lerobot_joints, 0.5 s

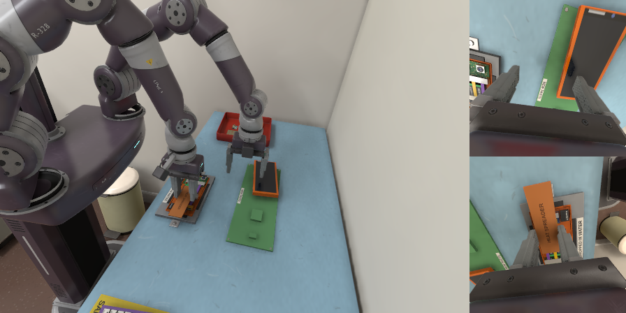R joints -32 14 30 114 -2 22 -51, 325 -25 58, 1 -1 -100, -100 7 -2, 35. L joints -10 32 22 89 0 38 -80, 477 115 58, -1 0 -100, 100 1 -1, 94. Torso joints 653. Base. Camera 494 -506 540, -7 82 -57, 99 13 7
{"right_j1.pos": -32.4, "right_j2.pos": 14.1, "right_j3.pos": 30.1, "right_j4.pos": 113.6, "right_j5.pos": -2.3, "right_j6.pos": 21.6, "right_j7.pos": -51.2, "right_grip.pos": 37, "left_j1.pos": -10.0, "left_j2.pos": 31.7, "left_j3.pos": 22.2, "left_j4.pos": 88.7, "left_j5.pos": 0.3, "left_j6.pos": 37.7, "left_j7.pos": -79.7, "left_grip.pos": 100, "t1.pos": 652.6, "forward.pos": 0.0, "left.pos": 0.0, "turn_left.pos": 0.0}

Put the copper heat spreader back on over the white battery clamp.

{"right_j1.pos": -40.6, "right_j2.pos": 20.3, "right_j3.pos": 28.7, "right_j4.pos": 106.2, "right_j5.pos": -1.0, "right_j6.pos": 24.1, "right_j7.pos": -44.3, "right_grip.pos": 0, "left_j1.pos": -6.4, "left_j2.pos": 45.1, "left_j3.pos": 16.6, "left_j4.pos": 72.8, "left_j5.pos": -0.3, "left_j6.pos": 45.5, "left_j7.pos": -80.9, "left_grip.pos": 100, "t1.pos": 652.7, "forward.pos": -0.2, "left.pos": -0.2, "turn_left.pos": 0.0}
